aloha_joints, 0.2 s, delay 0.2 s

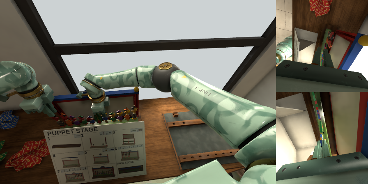R joints 86 -3 -104 62 -115 89 -40, 480 48 201, 0 1 -100, 98 -19 0, 4. L joints 81 45 -80 91 119 -113 -18, 497 259 282, 0 1 -100, 98 -18 0, 11. Torso joints 482. Base. Camera 106 -25 684, 69 -22 -69, -31 -95 0
[1.416, 0.781, -1.395, 1.581, 2.079, -1.973, -0.320, 0.10, 1.496, -0.056, -1.809, 1.084, -2.016, 1.560, -0.693, 0.04, 0.482, 0.000, 0.000, 0.000]

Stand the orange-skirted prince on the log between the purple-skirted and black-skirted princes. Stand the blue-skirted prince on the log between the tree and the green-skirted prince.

[1.416, 0.781, -1.396, 1.581, 2.079, -1.973, -0.320, 0.10, 1.486, -0.059, -1.813, 1.078, -2.020, 1.549, -0.690, 0.00, 0.482, 0.000, 0.000, 0.000]
